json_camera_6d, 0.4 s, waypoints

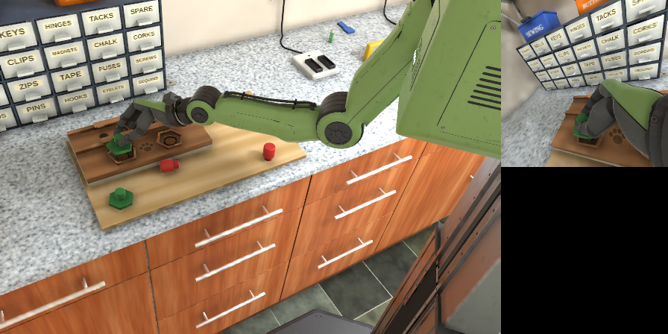R -296 -71 1040, -73 68 12, -50 -64 59, 8, tips 15 30 124, 16 61 125, 7 45 63, -10 43 56. Base. Camera 1722, 8 -70 -71
{"arm": {"position": [-0.296, -0.071, 1.040], "rotation": [-0.471, -0.367, -0.802, -0.500, -0.638, 0.586], "gripper": 0.008, "thumb": [0.015, 0.030, 0.124], "index": [0.016, 0.061, 0.125], "middle": [0.007, 0.045, 0.063], "ring": [-0.010, 0.043, 0.056]}, "base": [0.000, 0.000, 0.000]}

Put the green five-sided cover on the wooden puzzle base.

{"arm": {"position": [-0.296, -0.065, 1.048], "rotation": [-0.472, -0.367, -0.801, -0.497, -0.639, 0.586], "gripper": 0.000, "thumb": [0.016, 0.041, 0.121], "index": [0.017, 0.050, 0.122], "middle": [0.006, 0.044, 0.064], "ring": [-0.010, 0.043, 0.055]}, "base": [0.000, 0.000, 0.000]}
